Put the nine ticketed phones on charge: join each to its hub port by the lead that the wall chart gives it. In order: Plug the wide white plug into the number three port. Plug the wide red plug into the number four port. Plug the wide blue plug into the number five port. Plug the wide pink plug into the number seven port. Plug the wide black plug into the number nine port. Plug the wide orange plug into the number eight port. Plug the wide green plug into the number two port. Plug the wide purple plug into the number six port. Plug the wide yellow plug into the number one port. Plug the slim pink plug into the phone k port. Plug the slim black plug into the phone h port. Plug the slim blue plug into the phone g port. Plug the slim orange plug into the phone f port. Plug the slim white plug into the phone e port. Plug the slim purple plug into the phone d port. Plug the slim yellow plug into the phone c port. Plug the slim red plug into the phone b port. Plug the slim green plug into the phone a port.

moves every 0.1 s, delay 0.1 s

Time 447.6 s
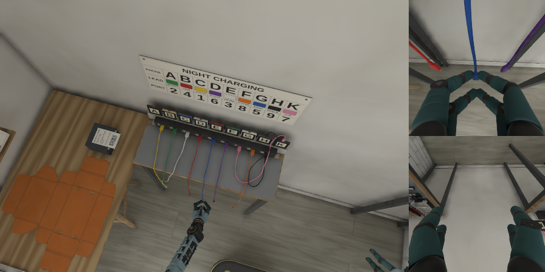C571 R661793233516582555404500528112t519434631i519566631m481566631r481434631e679802157 L495932297517569570597502475005t518509630i519487630m481495630r481505630e460849203

L515486462482517506500
L522482463481516507500
L526478466481516508500
L528472469481515509500
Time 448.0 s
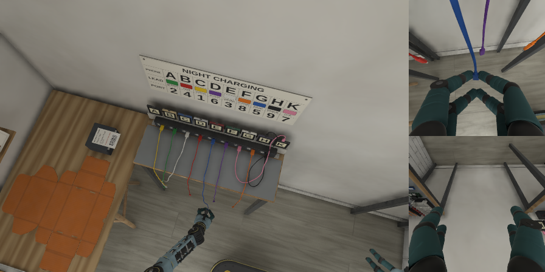C571 R661793233516582555404500528112t519434631i519566631m481566631r481434631e679802157 L499928287523580556592502460005t518509630i519487630m481495630r481505630e448836211

L529466472481515509500
L527456474482513509500
L525448477483512509500
L522440479485511509500t500479488i500535477
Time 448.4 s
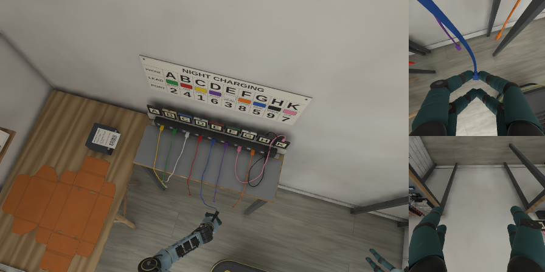C571 R661793233516582555404500528112t519434631i519566631m481566631r481434631e679802157 L509917276520592534584502445005t518509630i519487630m481495630r481505630e444828219

L520435483486510509500
L517431486489508508500
L513429490491507506500
L509428494
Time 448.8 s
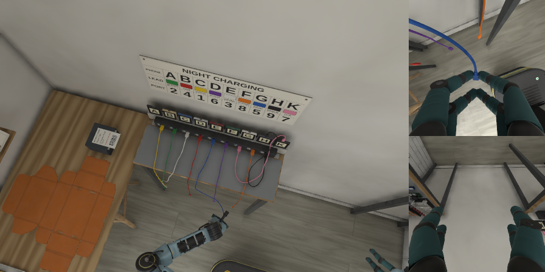C571 R661793233516582555404500528112t519434631i519566631m481566631r481434631e679802157 L515896271514597519578501437005t518509630i519487630m481495630r481505630e443822224

L505428497
L503427500
L501427502500501500500e495474509
L501427504502500499500
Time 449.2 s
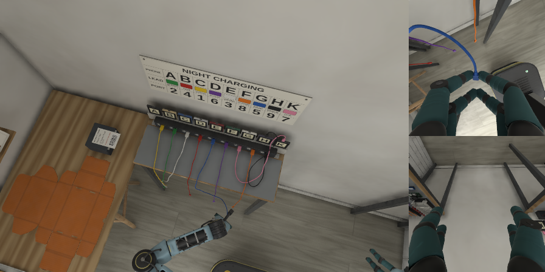C571 R661793233516582555404500528112t519434631i519566631m481566631r481434631e679802157 L517874270513598516576501435005t518509630i519487630m481495630r481505630e442815227

L502428507503498497500
L504430512506496495500
L506432517509494493500
L508433523513491491500
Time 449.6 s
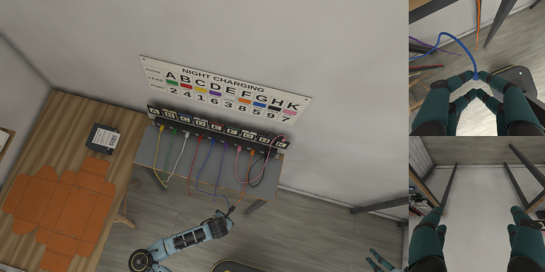C571 R661793233516582555404500528112t519434631i519566631m481566631r481434631e679802157 L518852273515597520577501437005t518509630i519487630m481495630r481505630e440808230

L510435528515489490500
L511436531517488489500
L512437534518487488500
L512441537519487488500
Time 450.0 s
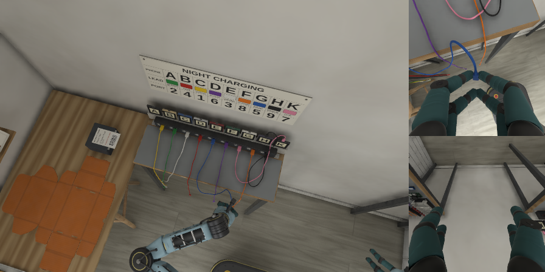C571 R661793233516582555404500528112t519434631i519566631m481566631r481434631e679802157 L521831282522590537584502446005t518509630i519487630m481495630r481505630e442806233

L514446541520487488500
L515453545521488489500
L517459550521488490500
L518464554522489491500
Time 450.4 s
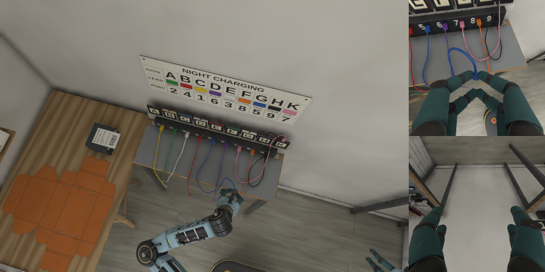C571 R661793233516582555404500528112t519434631i519566631m481566631r481434631e680802157 L526815296526578557591501458005t518509630i519487630m481495630r481505630e448808240

L519468558522490492500
L519473560520491493500e530505523
L519478561517492494500
L519483563512494495500
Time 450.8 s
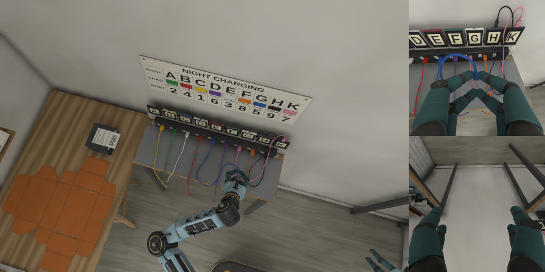C571 R661793233516582555404500528112t519434631i519566631m481566631r481434631e680802157 L532805315524562575595501468005t518509630i519487630m481495630r481505630e457811248

L519488564
L519493565503498499500
L518496563500499500500
L517499559499499501500
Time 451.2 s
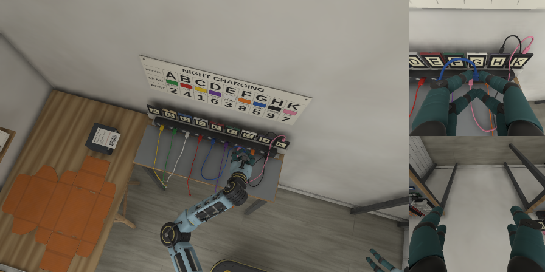C571 R661793233516582555404500528112t519434631i519566631m481566631r481434631e679802157 L538802335523557579596500472005t518509630i519487630m481495630r481505630e469811255

L516501554498500501500e541483518
L513502546498500501500
L510503537498500501500t501479489i499535476
L507502527
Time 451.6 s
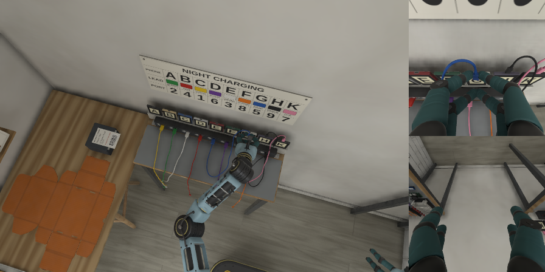C571 R661793233516582555404500528112t519434631i519566631m481566631r481434631e679802157 L543803352522560577596500472005t518509630i519487630m481495630r481505630e482807261

L505502518499500500500
hold
L501500504
hold
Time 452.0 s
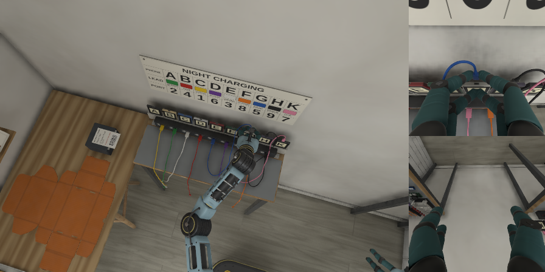C571 R661793233516582555404500528112t519434631i519566631m481566631r481434631e679802157 L545804358522562576596500472005t519509630i519488630m481495630r481505630e489804263

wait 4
L499499499
L498499499
hold
hold
hold
L499500498500499501500
L499502497500499502500
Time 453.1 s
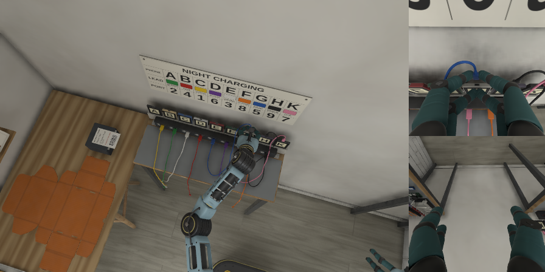C571 R661793233516582555404500528112t519434631i519566631m481566631r481434631e679802157 L544804359522561576596500472005t519509630i519488630m481495630r481505630e489803263

L499504496499499503500
L499507495499500504500
L499507496
L499507497
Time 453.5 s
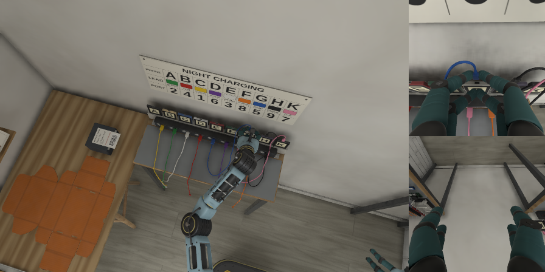C571 R661793233516582555404500528112t519434631i519566631m481566631r481434631e679802157 L544805358519562576596503473005t519509630i519488630m481495630r481505630e489804263

L499506498
L500506499
L500506500
L500506500
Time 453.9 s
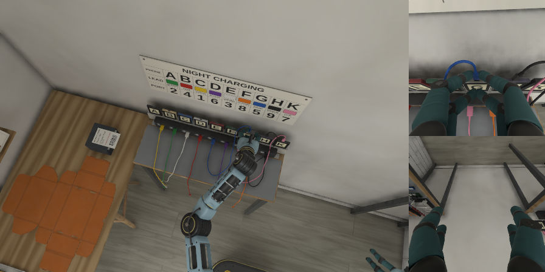C571 R661793233516582555404500528112t519434631i519566631m481566631r481434631e679802157 L544807357519563576596504473005t519509630i519488630m481495630r481505630e489805263

L499507501
L499508501
L499508502
L500509502
